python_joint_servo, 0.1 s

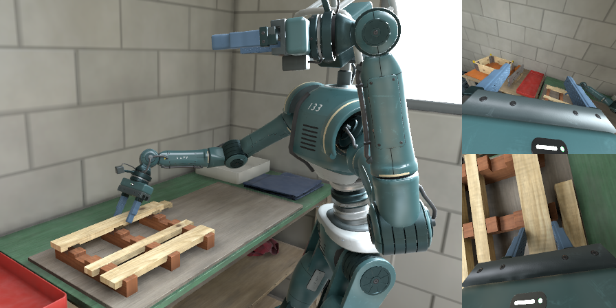R joints 50 17 -33 52 -122 65 -40, 658 -162 82, 36 44 -83, 76 -65 -1, 50. L joints 31 71 43 107 -79 83 -6, 372 440 637, 90 -43 -12, -44 -90 -5, 110. Torso joints 465. Base. Camera 434 1098 637, -9 -96 -26, -100 8 4
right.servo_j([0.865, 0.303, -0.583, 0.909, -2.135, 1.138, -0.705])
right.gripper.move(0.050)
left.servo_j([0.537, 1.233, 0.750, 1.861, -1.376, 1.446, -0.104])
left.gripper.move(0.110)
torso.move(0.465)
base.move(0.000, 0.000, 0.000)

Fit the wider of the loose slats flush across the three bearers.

right.servo_j([0.857, 0.306, -0.583, 0.914, -2.136, 1.127, -0.710])
right.gripper.move(0.036)
